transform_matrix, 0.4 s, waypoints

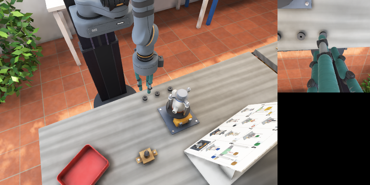R 453 109 944, 0 0 -100, 67 -74 0, 33. Base. Camera 894 -88 1581, -55 20 -81, 39 92 -4
matrix: 0.740 0.673 0.005 0.453 0.673 -0.740 0.003 0.109 0.005 0.001 -1.000 0.944; gripper: 0.033
base: 0.000 0.000 0.000

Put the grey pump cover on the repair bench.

matrix: 0.931 0.364 -0.004 0.468 0.364 -0.931 -0.001 0.119 -0.004 -0.001 -1.000 1.006
